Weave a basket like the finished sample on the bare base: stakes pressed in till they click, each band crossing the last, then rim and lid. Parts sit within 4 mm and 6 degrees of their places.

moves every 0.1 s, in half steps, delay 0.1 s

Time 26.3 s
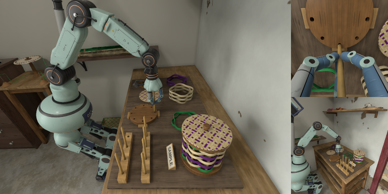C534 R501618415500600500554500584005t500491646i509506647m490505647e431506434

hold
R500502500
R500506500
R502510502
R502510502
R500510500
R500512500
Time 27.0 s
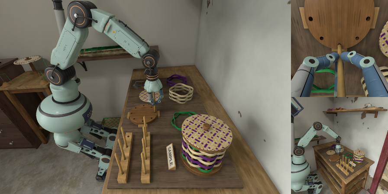C534 R501620415500600500554500584005t500491646i509506647m490505647e432507434

R500512500
R500510500
R500510500
R500512500
R500512500
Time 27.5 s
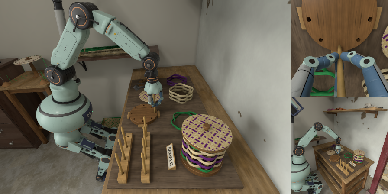C534 R501623415500600500554500584005t500491646i509506647m490505647e433508434

R500510500
R500510500
R500514500i488493493m512495494
R500518500
R500522500
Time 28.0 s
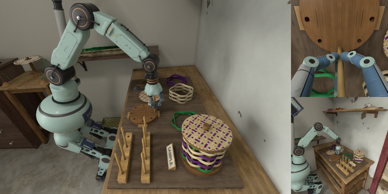C534 R501625415501600500554500584004t500491646i509506646m491505646e434509434

R500524500
R502500500m511493493
R500500500
hold
hold
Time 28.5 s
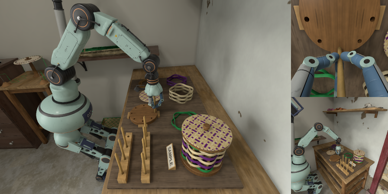C534 R501626415500600500554500584004t500491646i510505647m490505646e434509433

R500502500
hold
R500500500i489493493m512495494
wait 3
Rt500507496i490494494m510495494
Rt500503499i496498498m504498498
Rt500499500i501500500m499500500
Rt500497500i502501500m498501500
Rt500495500i504502500m496502500
Rt500493500i505503500m495503500
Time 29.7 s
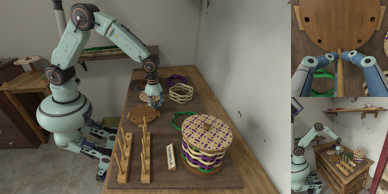C534 R501625415500600500554500584010t500488646i512507647m488507647e434509433

Rt500495500i504502500m497502500
Ri502501500
hold
R500494500
R498482500
R498460500
